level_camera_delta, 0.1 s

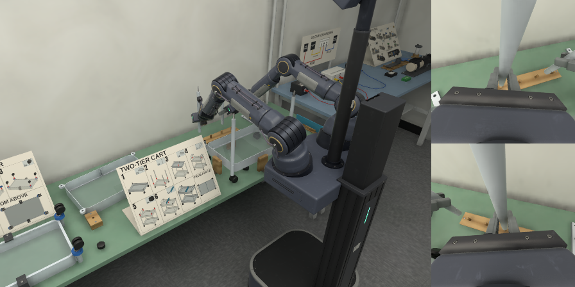R 31 934 1761, -66 63 42, 54 0 84, 17. L -98 931 1666, -23 63 74, 95 0 30, 17. Base. Camera 1791, 0 55 84, 100 1 0

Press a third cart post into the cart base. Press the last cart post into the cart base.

R525472497500497500484 L500454495500503500483 B500500500
